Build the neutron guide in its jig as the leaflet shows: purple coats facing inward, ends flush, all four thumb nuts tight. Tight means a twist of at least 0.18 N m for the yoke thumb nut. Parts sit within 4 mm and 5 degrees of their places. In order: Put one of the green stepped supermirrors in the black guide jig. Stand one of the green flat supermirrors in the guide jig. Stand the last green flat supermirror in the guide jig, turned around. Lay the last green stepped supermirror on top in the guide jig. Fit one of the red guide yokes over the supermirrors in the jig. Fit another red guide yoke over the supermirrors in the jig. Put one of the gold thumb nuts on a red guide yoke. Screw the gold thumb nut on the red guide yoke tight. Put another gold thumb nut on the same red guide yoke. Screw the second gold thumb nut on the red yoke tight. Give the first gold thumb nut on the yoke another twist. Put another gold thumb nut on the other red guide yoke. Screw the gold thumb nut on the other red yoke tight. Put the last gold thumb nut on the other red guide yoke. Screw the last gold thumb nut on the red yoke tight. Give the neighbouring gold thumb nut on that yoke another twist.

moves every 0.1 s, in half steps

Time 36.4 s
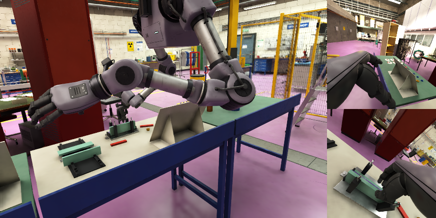C516 R424615579499600504438496578020t515529624i522564626m505564625r489540566l473538559e510528576 L431539377439566543572524565096t515512623i526395624m505394625r484394622l460398603e555535393

R500398500
R500394500
R500392500500500500500t500498500i500502500m500503500
R500394500504500504500
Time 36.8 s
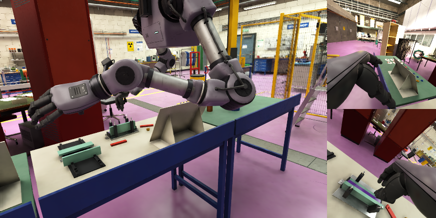C516 R424594579499600504438496578021t515529624i522565626m505564625r489540566l473538559e509515591 L431539377439566543572524565096t515512623i526395624m505394625r484394622l460398603e555535393

R502400498508500508500
R502428496517500521500
R504452496527500533500
R508470494535500543500
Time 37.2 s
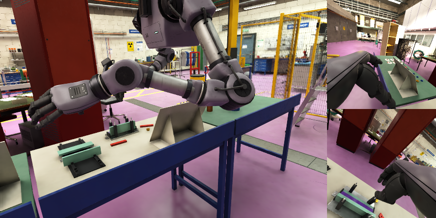C516 R424577579485598515440479577024t515527624i522566626m505567625r489540566l473538559e512509595 L431539377439566543572524565096t515512623i526395624m505394625r484394622l460398603e555535393

R508472496540498547500
R506476496539498545500
R508478494537500543500
R504482494529500537500
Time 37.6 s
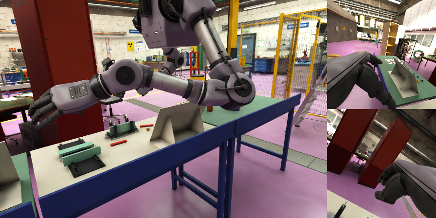C516 R425571579457581539452443566024t515527624i522566626m505567625r489540566l473538559e524517580 L431539377439566543572524565096t515512623i526395624m505394625r484394622l460398603e555535393

R502486494523498531500
R500492498515498521500
R502496498512498512500
R500498498506500506500
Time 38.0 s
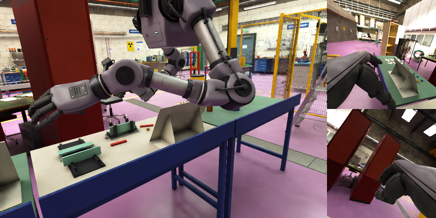C516 R425568579445568549462428557024t515527624i522566626m505567625r489540566l473538559e525520576 L431539377439566543572524565096t515512623i526395624m505394625r484394622l460398603e555535393

hold
hold
hold
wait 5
B504501500
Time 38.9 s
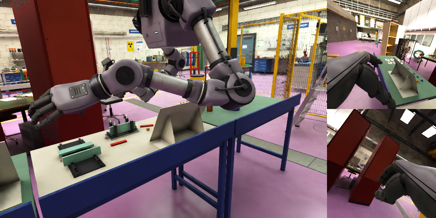C516 R425568579444567549462427557024t515527624i522566626m505567625r489540566l473538559e525520575 L431539377439566543572524565096t515512623i526395624m505394625r484394622l460398603e555535393

B515504498
B527508496
B531509495
B522507497
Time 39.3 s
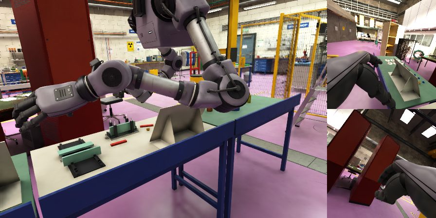C516 R418568574445567550463427557024t515527624i522566626m505567625r489540566l473538559e519520569 L423539372439566543572524565096t515512623i526395624m505394625r484394622l460398603e547535387

hold
hold
hold
hold
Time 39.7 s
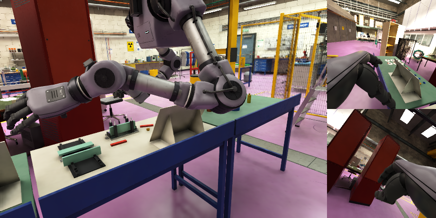C516 R417568573445567550463427557024t515527624i522566626m505567625r489540566l473538559e517520568 L421539371439566543572524565096t515512623i526395624m505394625r484394622l460398603e546535385

hold
hold
R492496488500494498500
R485490471498486496500
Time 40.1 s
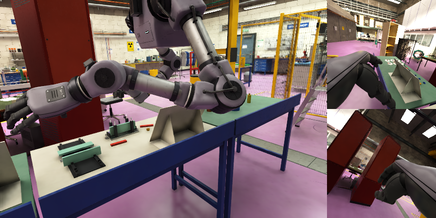C516 R416568571444567548461427556024t515527624i522566626m505567625r489540566l473538559e518520568 L421539371439566543572524565096t515512623i526395624m505394625r484394622l460398603e546535385

R474484449498476494500
R466480433496466492500
R457476417496456490500
R453476410498450488500
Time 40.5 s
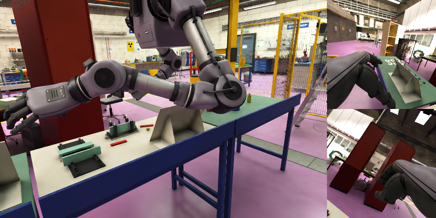C516 R408564556439572533443431545024t515527624i522566626m505567625r489540566l473538559e518520567 L421539371439566543572524565096t515512623i526395624m505394625r484394622l460398603e546535385

R449480406500446486500
R449484402501440484500
R449492402503434484500
R451500402507428484500
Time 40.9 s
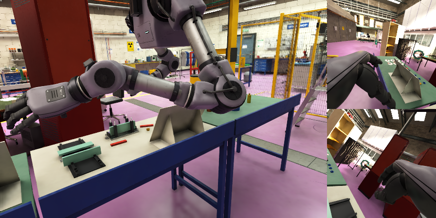C516 R398562535439579508423438515024t515527624i522566626m505567625r489540566l473538559e514521570 L421539371439566543572524565096t515512623i526395624m505394625r484394622l460398603e546535385

R457510411511426484500
R465520421511428484500
R476520443510444488500
R485516465508462492500
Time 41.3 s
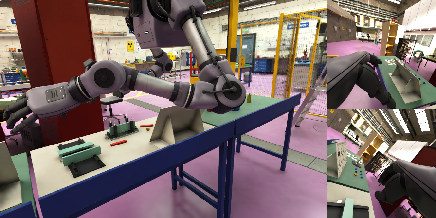C516 R392565521447584489419446476024t515527624i522566626m505567625r489540566l473538559e504523575 L421539371439566543572524565096t515512623i526395624m505394625r484394622l460398603e546535386

R493514478506474494500e501522472
R491514484504478494500e507526462
R493514482506478496500
R495516480506476496500
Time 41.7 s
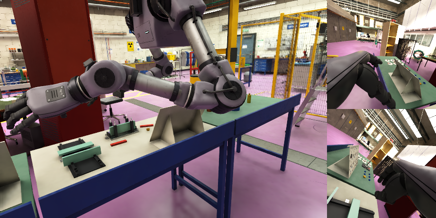C516 R390568517452586484423450461024t515527624i522566626m505567625r489540566l473538559e504528568 L421539371439566543572524565096t515512623i526395624m505394625r484394622l460398603e546535385

R495526478510468496500
R495536476514458494500
R495544472518448493500
R493554468520440491500
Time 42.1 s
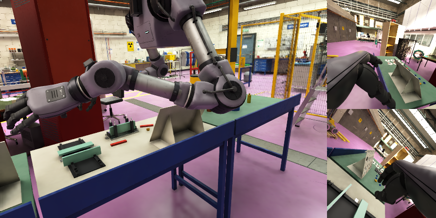C516 R389576511461590479438458434024t515527624i522566626m505567625r489540566l473538559e496529571 L421539371439566543572524565096t515512623i526395624m505394625r484394622l460398603e546535386

R493562462522432491500
R493564460524428491500
R493564460524424489500
R491564460524424489500
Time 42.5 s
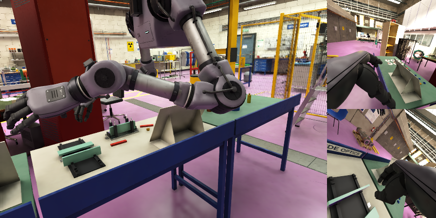C516 R388590503477595480477474406024t515527624i522566626m505567625r489540566l473538559e478534570 L421539371439566543572524565096t515512623i526395624m505394625r484394622l460398603e546535386

R491564460524426489500
R491566458524426489500
R491566458524426489500
R493562460524432489500
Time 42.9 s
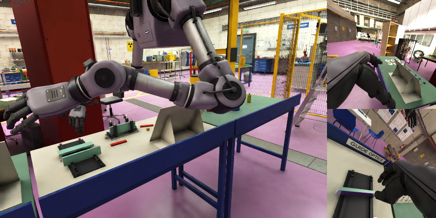C516 R387603494492599487526490404024t515527624i522566626m505567625r489540566l473538559e460544548 L421539371439566543572524565096t515512623i526395624m505394625r484394622l460398603e546535386

R497556464522438491500
R497548470520448493500
R497538476516458493500
R499526484512472494500
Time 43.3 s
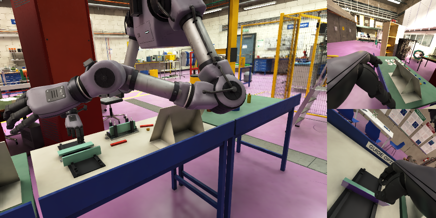C516 R387612489499600497556498418024t515527624i522566626m505567625r489540566l473538559e447545526 L421539371439566543572524565096t515512623i526395624m505394625r484394622l460398603e546535386

R500516490510482496500
R502508496506490498500
R502504498
R500502502
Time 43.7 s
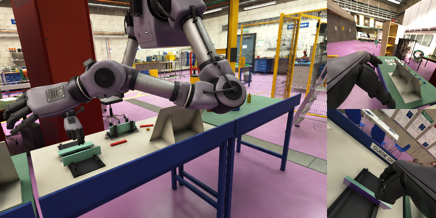C516 R387613488500600500562500421024t515527624i522566626m505567625r489540566l473538559e444544520 L421539371439566543572524565096t515512623i526395624m505394625r484394622l460398603e546535385

hold
hold
R500514502
R500530504
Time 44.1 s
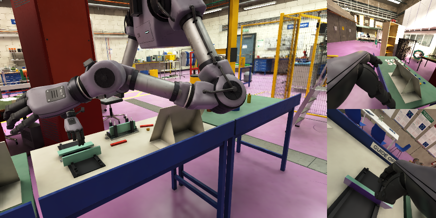C516 R387616488500600500561500421024t515527624i522566626m505567625r489540566l473538559e443543520 L421539371439566543572524565096t515512623i526395624m505394625r484394622l460398603e546535385

R500546504500502502500
R498554504
R500550504
R500540502
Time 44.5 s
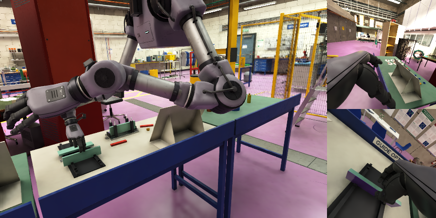C516 R386625489500600500561500421024t515527624i522566626m505567625r489540566l473538559e439542518 L421539371439566543572524565096t515512623i526395624m505394625r484394622l460398603e546535386

R500534500
R500528500
R498516500
R500506500
